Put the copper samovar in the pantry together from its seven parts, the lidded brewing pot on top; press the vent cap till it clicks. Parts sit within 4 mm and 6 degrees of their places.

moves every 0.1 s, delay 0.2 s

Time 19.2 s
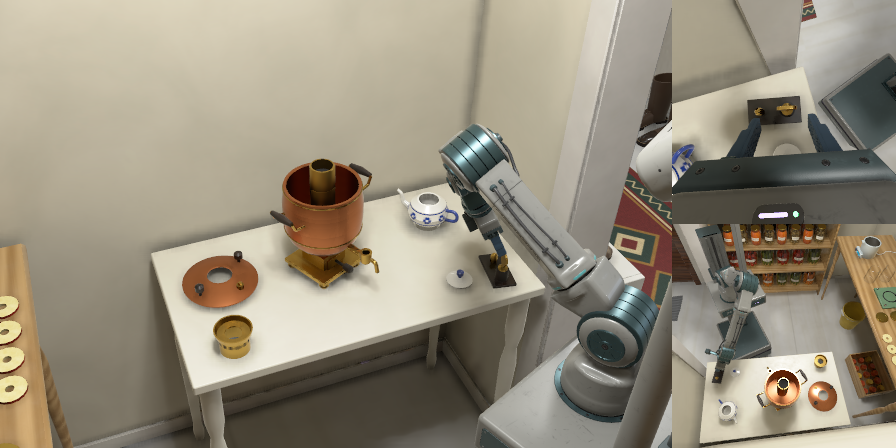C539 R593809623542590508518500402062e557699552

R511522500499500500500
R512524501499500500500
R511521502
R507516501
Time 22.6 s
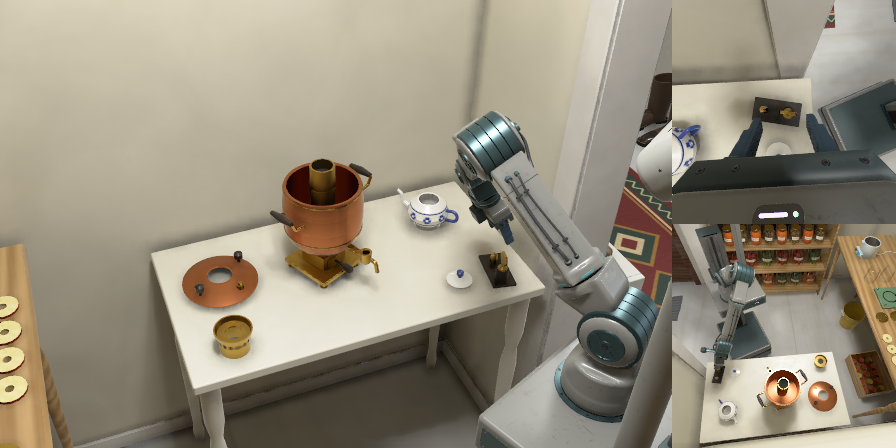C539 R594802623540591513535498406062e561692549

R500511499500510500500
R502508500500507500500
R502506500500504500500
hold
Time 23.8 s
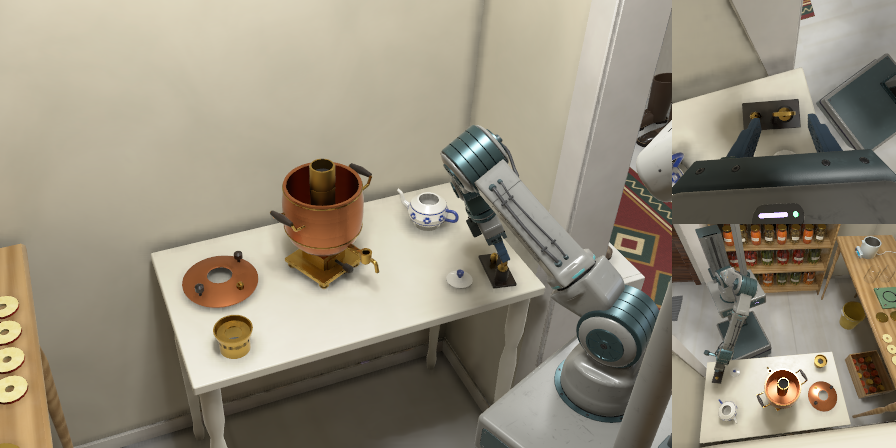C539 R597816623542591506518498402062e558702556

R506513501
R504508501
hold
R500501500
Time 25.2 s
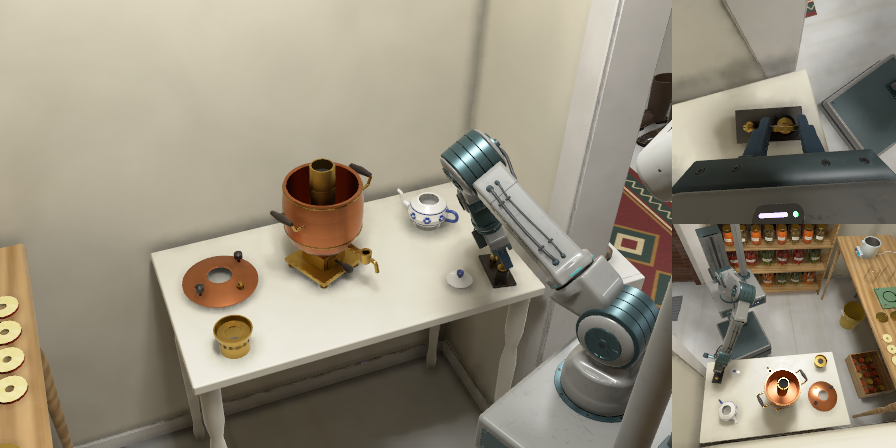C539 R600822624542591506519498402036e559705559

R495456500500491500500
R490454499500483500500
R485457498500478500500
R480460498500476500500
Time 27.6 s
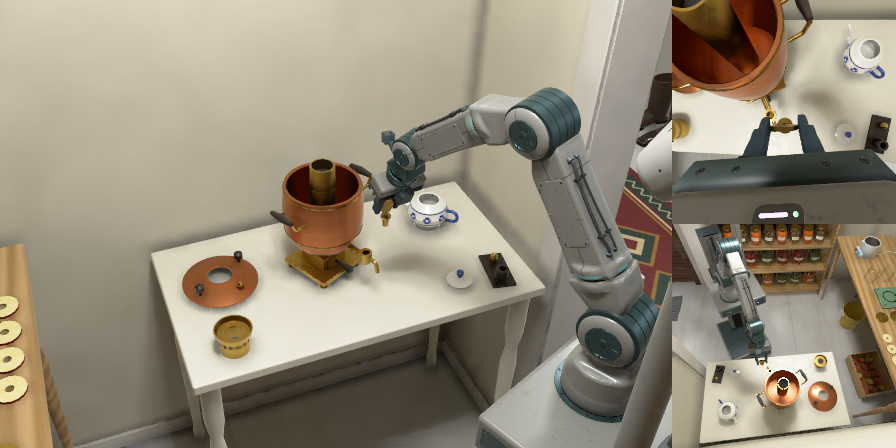C539 R521777614477591534584500554036e579673539

R489527498500488500500
R496520499500494500500
R499511499
hold
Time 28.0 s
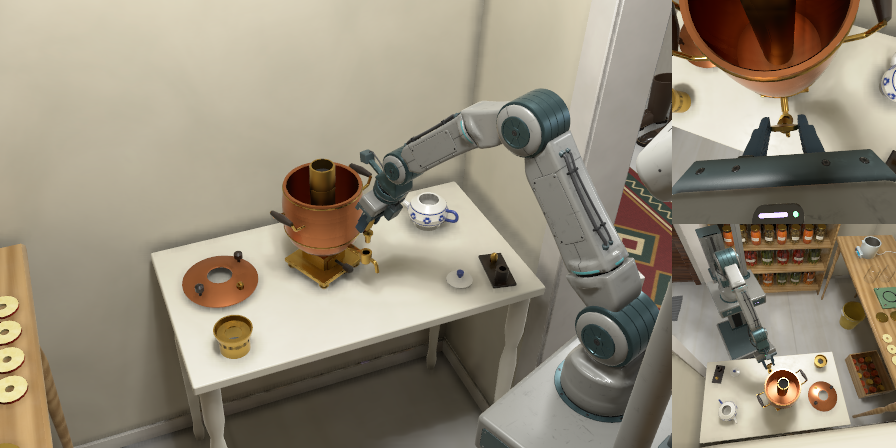C539 R513788613470591528569501572036e578678548

hold
hold
R501500500500499500500
R500501501
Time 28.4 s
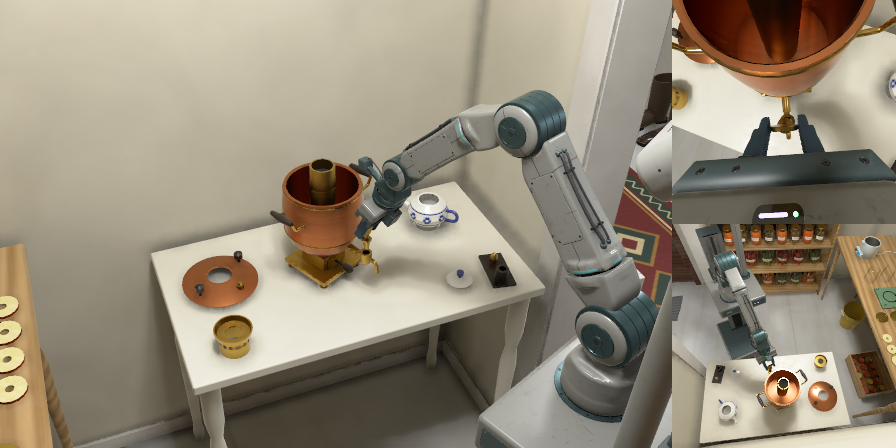C539 R513790613469591528569501572036e578679548

R500503501
R499504501501500500500
R500504502
R500503502501499500500
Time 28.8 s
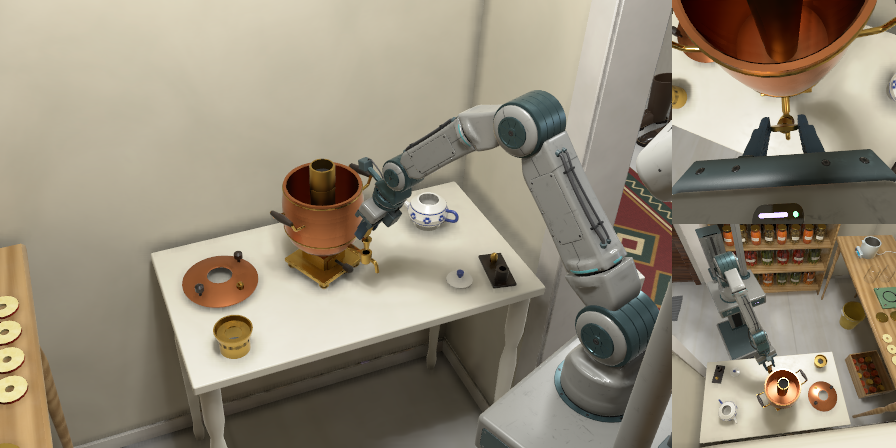C539 R513791613469591528568501573036e578680549

R500503502
R500504500
R500505500
R500505500
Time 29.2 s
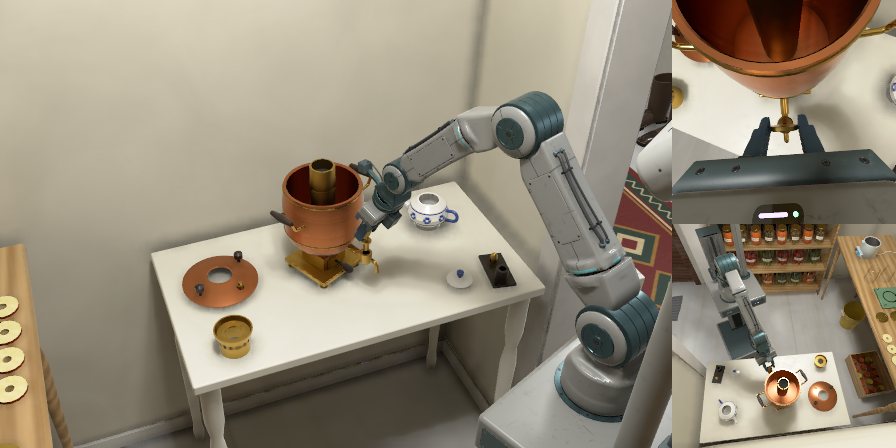C539 R513793614469591529568500574036e577680550

R500505500
R500505500
R500505500
R500505500
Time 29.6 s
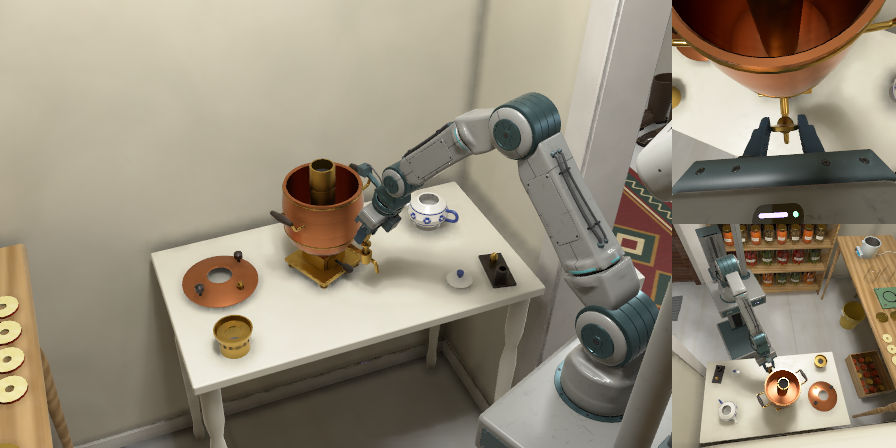C539 R513795614469591529568500574036e576682551

R500505500
R500505500
R501505500
R501505500
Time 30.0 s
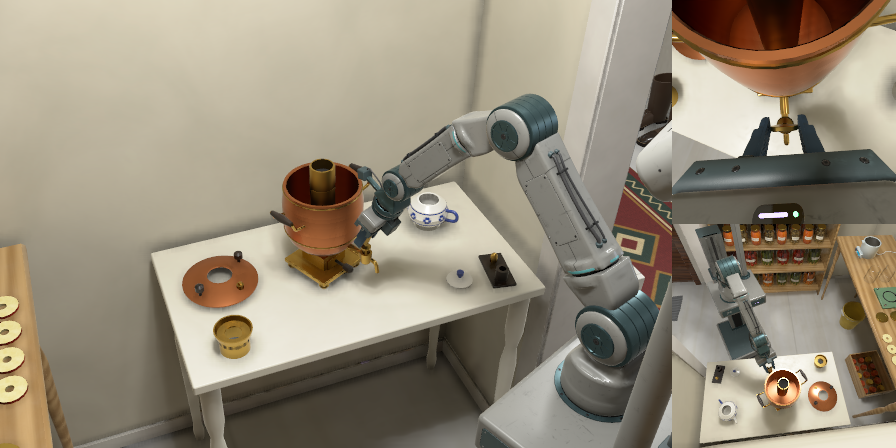C539 R513797614469591529568500574036e576683552

R500505500
R500505500
R500505500
R500505500
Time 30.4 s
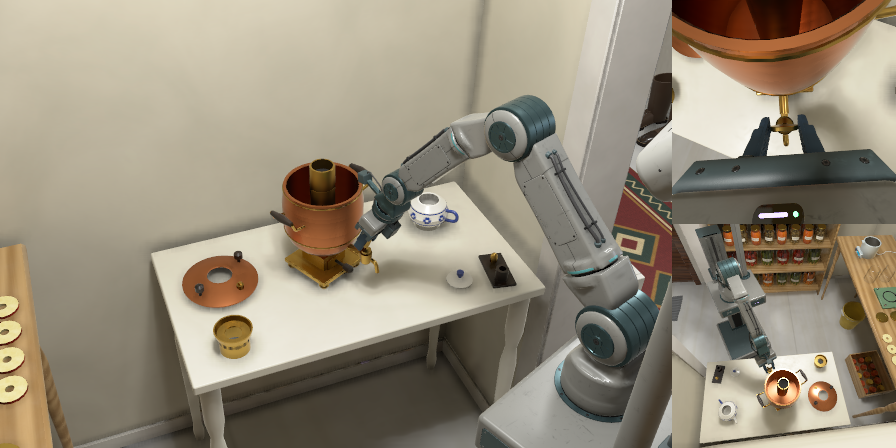C539 R513800614469591529568500574036e575684553

R500500500
hold
hold
hold
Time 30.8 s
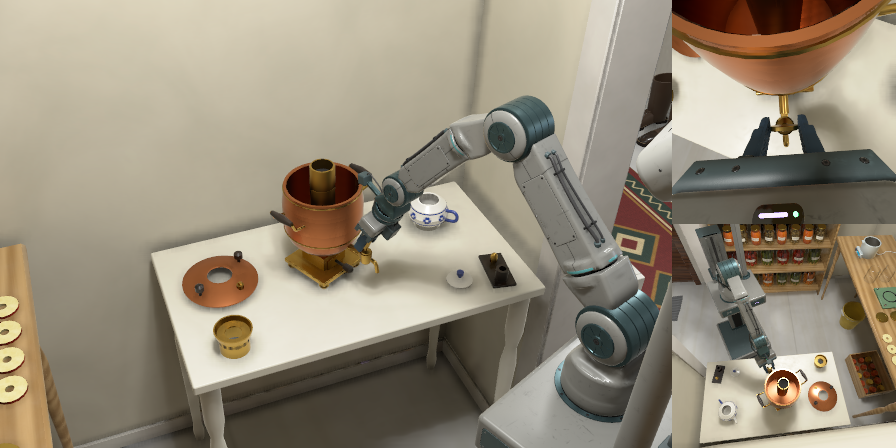C539 R513800614469591529568500574036e575684553

hold
hold
R500500500500500500524
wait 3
R500499500
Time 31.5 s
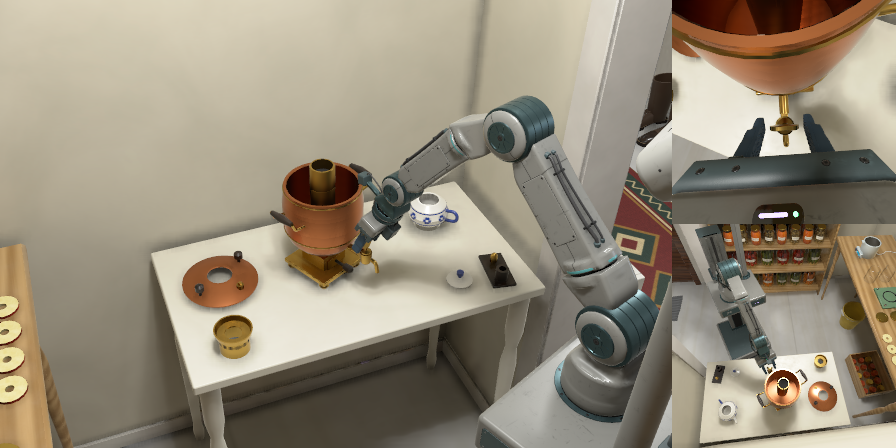C539 R513800614469591529568500574060e575684553

R502495498
R504490496
R508480492500501501500
R513472488501502501500
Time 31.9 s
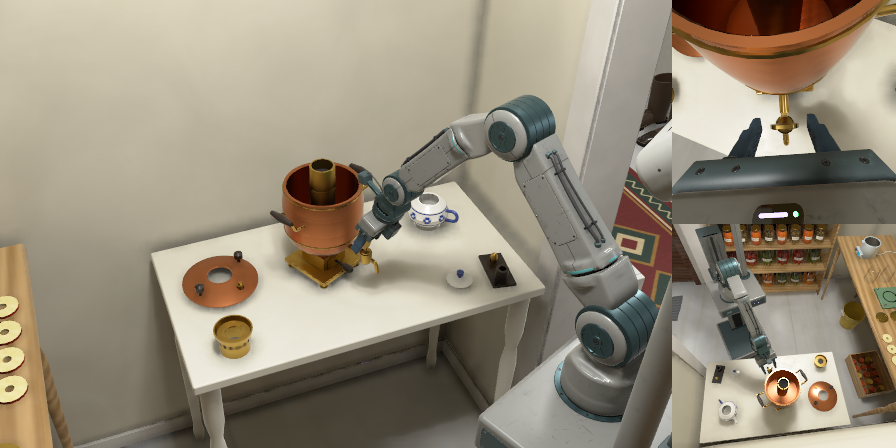C539 R514798613469591529568500574060e576682551

R519469481502503502500
R523472474503504502500
R522477475503505502500
R517481479502504502500
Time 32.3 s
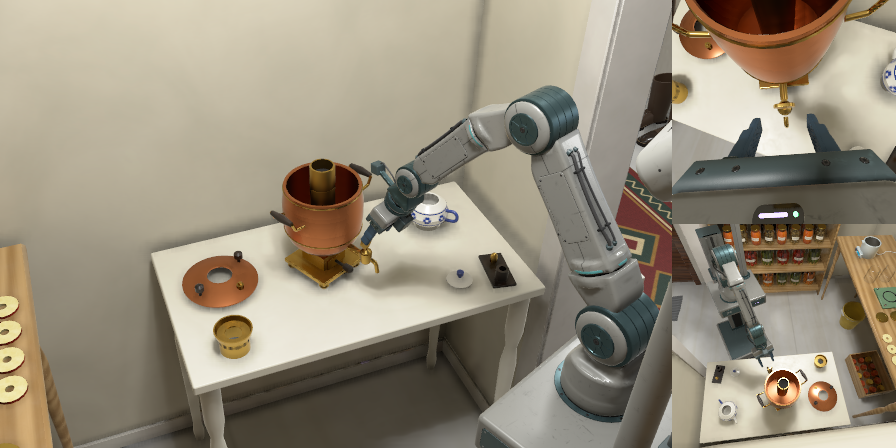C539 R522786605468589533571500571060e583671540

R512487486501503501500
R508492492
R503497496500500500500
hold
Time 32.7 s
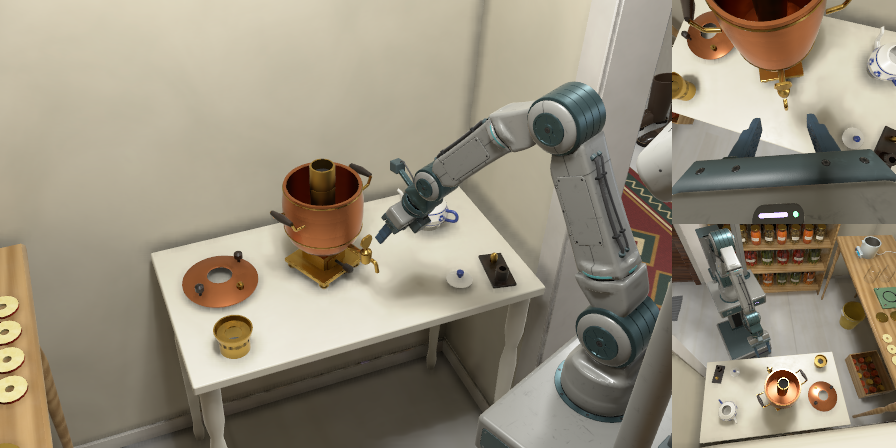C539 R527779598467587536574500567060e588666531

hold
R500500500
hold
B504500507
B513500521
